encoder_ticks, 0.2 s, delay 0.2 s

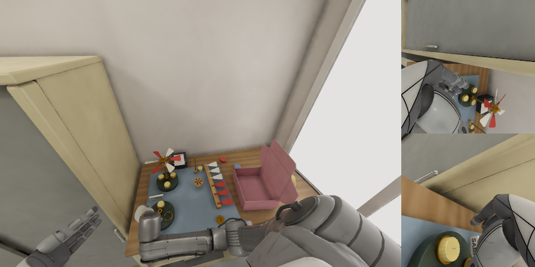R joints 18 11 -58 94 -20 -72 25, 550 -17 885, 27 -38 -89, 83 56 1, 72, tips 9 -10 133, 16 110 135, 7 47 80, -11 43 71. L joints 4 30 0 144 -135 79 -37, 465 115 1212, 54 -84 -1, -45 -30 84, 104, tips 9 10 133, 25 -112 135, 6 -113 135, -11 -113 131. Torso joints 909. Base. Camera 128 -47 1627, 69 -45 -56, -55 -84 0
2249,2172,1391,3123,1819,1231,2334,72,9,-10,133,16,110,135,7,47,80,-11,43,71,2099,2387,2046,3691,509,2948,1628,104,9,10,133,25,-112,135,6,-113,135,-11,-113,131,909,0,0,2048

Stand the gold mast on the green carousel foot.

2241,2241,1405,3193,1855,1238,2306,59,10,2,134,16,102,135,6,47,80,-11,43,71,2101,2386,2046,3692,509,2951,1630,104,9,10,133,25,-112,135,6,-113,135,-11,-113,131,908,0,0,2048
